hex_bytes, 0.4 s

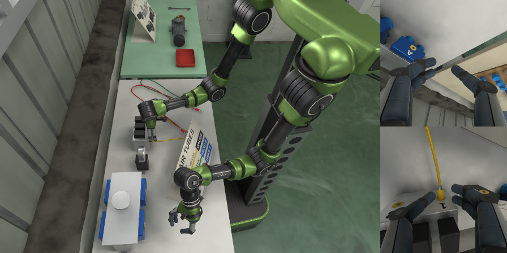R -154 1100 776, 6 98 -20, 10 -21 -97, 28, tips 0 -23 145, 12 22 146, -12 22 146. L -4 1006 288, -34 92 -21, 71 10 -70, 27, tips 0 22 146, 12 -21 147, -12 -21 147. Base. Camera 2057, 3 79 61, 100 -4 0

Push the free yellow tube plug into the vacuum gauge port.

80781D77B800800800C7A8008008008008008008008008007C57F1786800800800C86800800800800800800800800800800800800
